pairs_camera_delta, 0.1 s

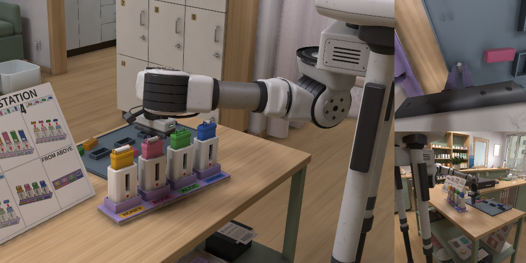R -121 68 1557, -5 92 39, -80 -27 54, 11. Base. Camera 702, 5 -92 -39

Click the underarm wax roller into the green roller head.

position x=+0 y=-3 z=-2 grip=-11 | base forward=+0 left=+0 turn_left=+0.0
